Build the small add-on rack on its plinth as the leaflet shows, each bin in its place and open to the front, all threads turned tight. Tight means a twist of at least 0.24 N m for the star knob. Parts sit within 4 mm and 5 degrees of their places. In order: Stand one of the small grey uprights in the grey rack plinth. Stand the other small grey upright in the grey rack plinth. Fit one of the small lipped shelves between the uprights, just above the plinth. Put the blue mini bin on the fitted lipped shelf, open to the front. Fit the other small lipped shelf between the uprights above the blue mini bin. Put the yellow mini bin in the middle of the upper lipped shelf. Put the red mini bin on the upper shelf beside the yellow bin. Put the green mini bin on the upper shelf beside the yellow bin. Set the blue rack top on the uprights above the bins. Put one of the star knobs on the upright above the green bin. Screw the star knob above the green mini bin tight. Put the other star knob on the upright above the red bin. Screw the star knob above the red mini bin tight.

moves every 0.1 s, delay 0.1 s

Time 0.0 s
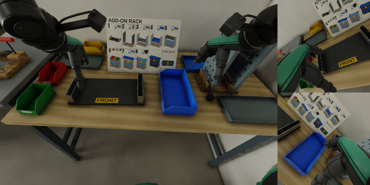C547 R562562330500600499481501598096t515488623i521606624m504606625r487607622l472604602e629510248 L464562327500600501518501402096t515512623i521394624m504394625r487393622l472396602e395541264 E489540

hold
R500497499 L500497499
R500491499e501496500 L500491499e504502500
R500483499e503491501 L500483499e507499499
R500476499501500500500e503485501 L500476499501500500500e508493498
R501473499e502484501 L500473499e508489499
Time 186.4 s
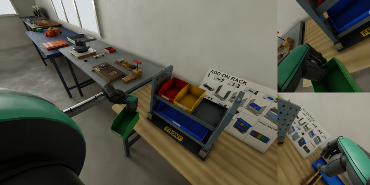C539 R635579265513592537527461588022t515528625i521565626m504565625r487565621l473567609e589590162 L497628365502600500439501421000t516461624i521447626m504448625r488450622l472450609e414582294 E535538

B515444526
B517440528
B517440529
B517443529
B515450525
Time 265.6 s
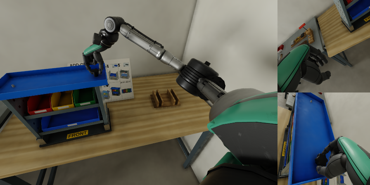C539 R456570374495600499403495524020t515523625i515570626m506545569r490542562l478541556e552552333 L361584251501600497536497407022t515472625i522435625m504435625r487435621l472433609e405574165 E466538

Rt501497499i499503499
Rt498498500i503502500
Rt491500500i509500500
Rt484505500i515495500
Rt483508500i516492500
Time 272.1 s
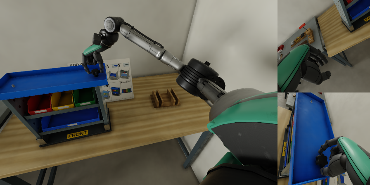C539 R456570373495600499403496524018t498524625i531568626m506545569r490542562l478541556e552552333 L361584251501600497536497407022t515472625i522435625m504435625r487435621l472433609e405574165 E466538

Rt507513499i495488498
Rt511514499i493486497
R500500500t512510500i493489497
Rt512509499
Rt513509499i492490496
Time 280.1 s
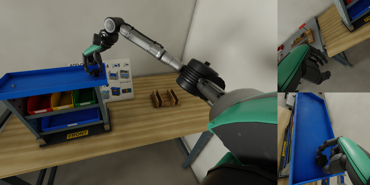C539 R456571373495600499403496524011t496529624i533563625m506545569r490542562l478541556e551552333 L361584251501600497536497407022t515472625i522435625m504435625r487435621l472433609e405574165 E466538

Rt513511500i492488497
Rt514510499i492488496
Rt515511498i492488495
Rt514512497i491488495
Rt514513497i491488496
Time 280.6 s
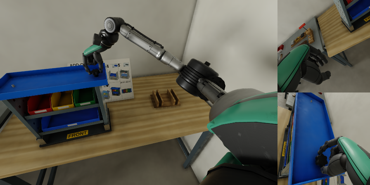C539 R456571374495600499403495524015t502525625i528566626m506545569r490542562l478541556e552552333 L361584251501600497536497407022t515472625i522435625m504435625r487435621l472433609e405574165 E466538

Rt514514496i492487495
Rt512516496i493486496
Rt511517496i495485496
Rt508517496
Rt502499499i499501500
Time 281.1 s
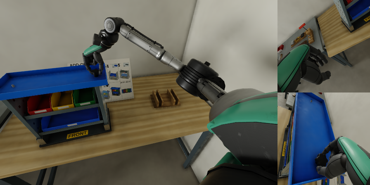C539 R456571374495600499403495524020t515523625i515569626m506545569r490542562l478541556e552552333 L361584251501600497536497407022t515472625i522435625m504435625r487435621l472433609e405574165 E466538

Rt500497499i500504500
Rt498497499i502503499
Rt492499500i508501500
Rt485503500i514497500
Rt482508500i516493500
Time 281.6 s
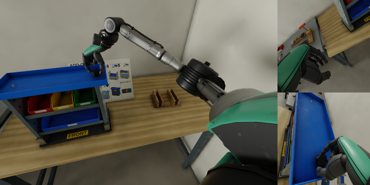C539 R456570373495600499403495524024t511520624i520572625m506545569r490542562l478541556e552552333 L361584251501600497536497407022t515472625i522435625m504435625r487435621l472433609e405574166 E466538

Rt488509500i511492500
Rt498511500i503490499
Rt507513499i495487497
Rt511516499i492485496
Rt513511500i492487497
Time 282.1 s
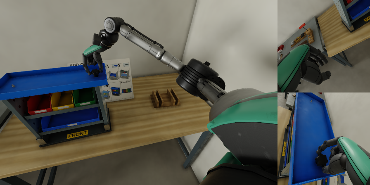C539 R456571373495600499403496524011t497528624i533563625m506545569r490542562l478541556e551552333 L361584251501600497536497407022t515472625i522435625m504435625r487435621l472433609e405574165 E466538

Rt513511499i491488496
Rt514511499
Rt514512497i491488495
Rt514513497i491488495
Rt515514496i491487495
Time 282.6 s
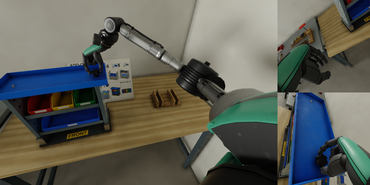C539 R456571374495600499403496524017t503524625i527566626m506545569r490542562l478541556e552552333 L361584251501600497536497407022t515472625i522435625m504435625r487435621l472433609e405574165 E466538

Rt513516496i492486496
Rt511517496i494485496
Rt509517496i497485496
Rt503501499i498500499
Rt500498499i499503500
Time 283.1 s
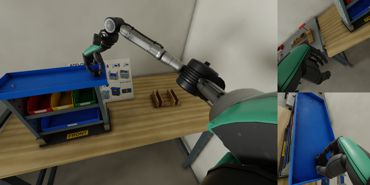C539 R456571374495600499403495524020t516522625i515570626m507545569r490542562l478541556e552552333 L361584251501600497536497407022t515472625i522435625m504435625r487435621l472433609e405574165 E466538

Rt499497499i500503500
Rt495499500i505502500
Rt488502500i512498500
Rt483506500i517494500
Rt484508500i514492500
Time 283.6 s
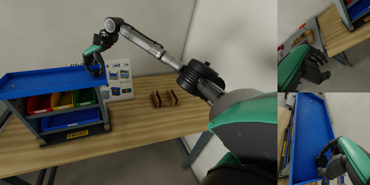C539 R456571373495600499403496524023t507521624i523572626m506545569r490542562l478541556e552552333 L361584251501600497536497407022t515472625i522435625m504435625r487435621l472433609e405574166 E466538

Rt493510500i506491499
Rt503512500i497489498
Rt510515499i492486497
Rt514512500
Rt514511499
Ri492488496
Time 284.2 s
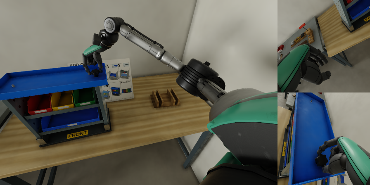C539 R456571374495600499403496524011t497528625i532564626m506545569r490542562l478541556e551552333 L361584251501600497536497407022t515472625i522435625m504435625r487435621l472433609e405574165 E466538

Rt514511498i491488495
Rt515512497i491488495
Rt515513497i491487495
Rt516515496i492486495
Rt514516496i493485496
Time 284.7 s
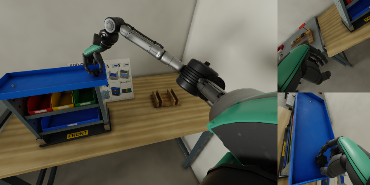C539 R456571374495600499403495524018t504523624i524568626m506545569r490542562l478541556e552552333 L361584251501600497536497407022t515472625i522435625m504435625r487435621l472433609e405574165 E466538

Rt513517496
Rt506502500i497498500
Rt504499499i499501499
Rt502497499i499502499
Rt499499499i502501499
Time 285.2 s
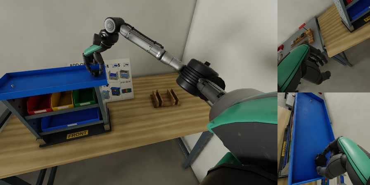C539 R456571374495600499403495524023t514520625i515572626m507545569r490542562l478541556e552552333 L361584251501600497536497407022t515472625i522435625m504435625r487435621l472433609e405574165 E466538

Rt491501500i509499500
Rt485505500i516495500
Rt483509500i516492500
Rt490509500i510491500
Rt500511500i501490499
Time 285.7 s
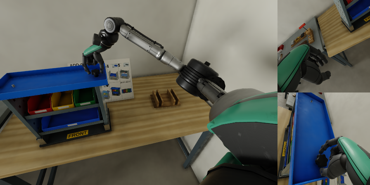C539 R456571373495600499403496524019t500523624i530569625m506545569r490542562l478541556e552552333 L361584251501600497536497407022t515472625i522435625m504435625r487435621l472433609e405574165 E466538

Rt508514499i494487497
Rt511514498i492486496
Rt512510500i492489497
Rt512509500
Rt513509499i492490496
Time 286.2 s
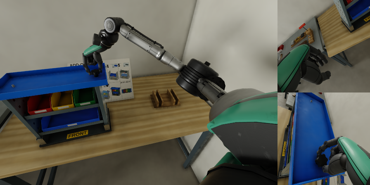C539 R456571373495600499403496524009t498530624i531562625m506545569r490542562l478541556e552552333 L361584251501600497536497407022t515472625i522435625m504435625r487435621l472433609e405574165 E466538

Rt514510498i492489496
Rt515511497i491489495
Rt515513497i492488496
Rt514515496i493487496
Rt513516496i495486496
